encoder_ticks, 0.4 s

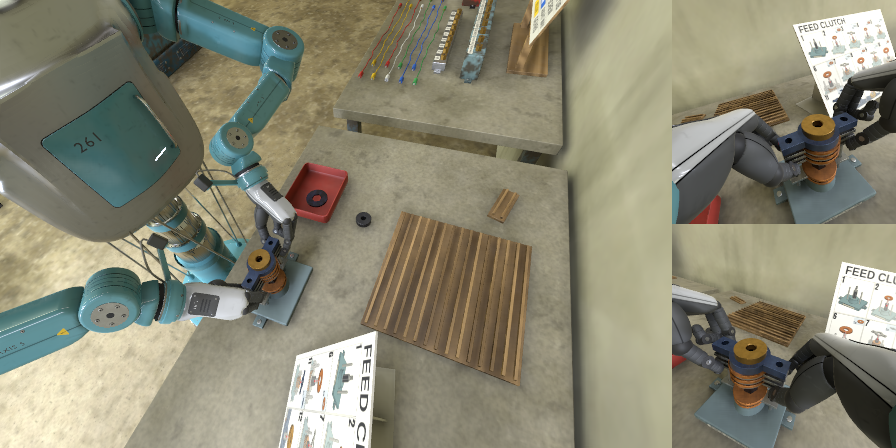R joints 68 49 -85 107 48 -37 72, 500 -101 101, -7 50 -86, 99 16 1, 7, tips 16 32 124, 15 62 125, 7 45 63. L joints 66 29 -87 110 20 -66 111, 485 -3 100, 10 -49 -86, -99 -16 -2, 7, tips 16 -32 124, 16 -62 126, 7 -45 63. Torso joints 372. Base. Camera 784 -185 638, -33 45 -83, 87 49 -9
2823,2600,1081,3261,2599,1629,2862,7,16,32,124,15,62,125,7,45,63,2802,2374,1055,3305,2274,1299,3314,7,16,-32,124,16,-62,126,7,-45,63,372,0,0,2048

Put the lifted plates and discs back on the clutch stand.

2810,2598,1080,3253,2586,1639,2863,0,20,64,109,21,31,109,7,45,62,2801,2373,1039,3296,2261,1311,3328,0,21,-67,108,22,-26,107,7,-45,63,372,0,0,2048
